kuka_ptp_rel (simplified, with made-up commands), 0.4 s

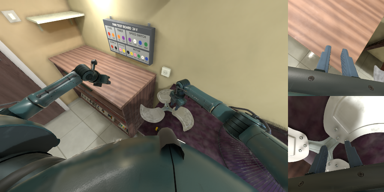R joints 56 14 -68 54 -124 80 91, 553 -119 810, 0 0 -100, -81 -59 0, 38. L joints 30 58 -33 102 45 -63 -148, 550 362 960, 61 0 -79, 1 -100 0, 23. Torso joints 468. Base. Head 11 49. Camera 106 15 1393, 65 13 -75, 20 -98 0

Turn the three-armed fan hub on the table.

R: PTP_REL {A1 2.33, A2 -1.76, A3 -4.09, A4 -3.06, A5 3.34, A6 -1.80, A7 -31.32}
